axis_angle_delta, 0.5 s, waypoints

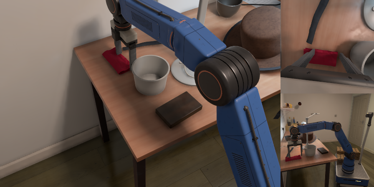R 738 -756 763, 0 0 -100, -52 86 0, 108. Camera 672 137 1559, 1 -66 -75, -100 1 -2

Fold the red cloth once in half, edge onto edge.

position: 2.6 2.3 3.1; rotation: 0.82 0.53 -0.20 0.1; gripper: 10.5
